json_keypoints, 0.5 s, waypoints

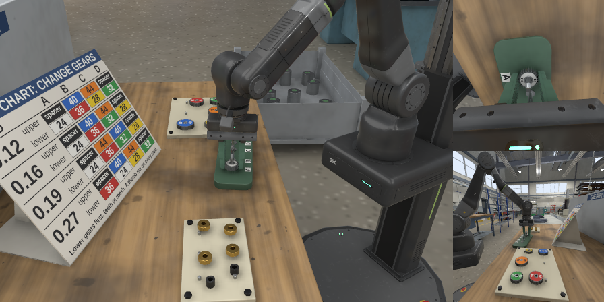R 522 -59 35, 0 0 -100, 84 -55 0, 31. Camera 924 622 529, -43 -75 -50, -87 49 0
{"arm": {"points": [521.9, -59.5, 155.1, 500.9, -45.1, 35.1, 543.7, -73.2, 35.1]}}

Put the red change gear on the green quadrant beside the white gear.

{"arm": {"points": [521.9, -59.7, 160.2, 494.4, -41.4, 40.2, 549.7, -77.8, 40.2]}}
